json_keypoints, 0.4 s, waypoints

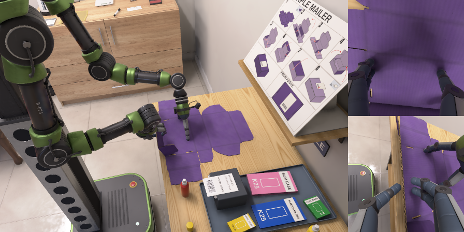R 361 -35 61, 40 45 -80, 90 -5 43, 20, tips 0 -19 145, 12 18 146, -12 18 146. L 496 17 16, 1 1 -100, -2 -100 -1, 126, tips 0 75 145, 12 -74 147, -12 -74 147. Base. Camera 328 -877 945, 10 72 -68, 98 -20 -8
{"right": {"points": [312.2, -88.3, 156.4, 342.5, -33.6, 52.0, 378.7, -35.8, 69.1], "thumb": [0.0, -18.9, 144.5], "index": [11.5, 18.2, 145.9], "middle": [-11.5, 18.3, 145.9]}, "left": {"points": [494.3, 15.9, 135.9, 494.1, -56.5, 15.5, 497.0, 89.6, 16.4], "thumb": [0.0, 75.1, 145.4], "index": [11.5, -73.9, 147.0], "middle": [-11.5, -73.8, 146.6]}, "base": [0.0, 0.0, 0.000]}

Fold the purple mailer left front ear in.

{"right": {"points": [317.2, -87.8, 143.2, 346.6, -33.2, 38.3, 384.9, -35.6, 56.4], "thumb": [0.0, -21.1, 145.6], "index": [11.5, 19.9, 146.9], "middle": [-11.5, 19.9, 146.9]}, "left": {"points": [490.4, 17.8, 124.1, 488.2, -49.5, 3.5, 492.3, 87.4, 4.8], "thumb": [0.0, 66.8, 148.7], "index": [11.5, -68.9, 148.0], "middle": [-11.5, -66.1, 149.3]}}
